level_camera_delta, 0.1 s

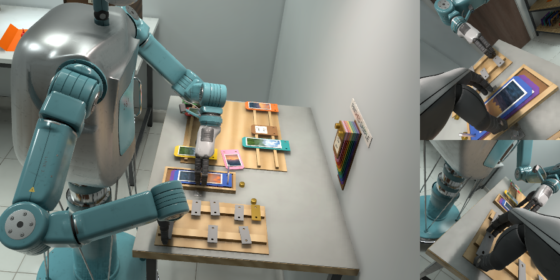R -47 791 764, 0 100 2, 4 -2 100, 55, tips 15 12 124, 21 82 125, 4 82 125. L 33 775 975, 1 100 0, 4 0 100, 66, tips 15 -7 125, 21 -87 125, 4 -89 126. Base. Camera 808, 4 56 83, 100 -7 0

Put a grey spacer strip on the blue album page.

R500491501500500500485t500504500i500498500m500498500 L501468502500500500499t500500500i500500500m500501500
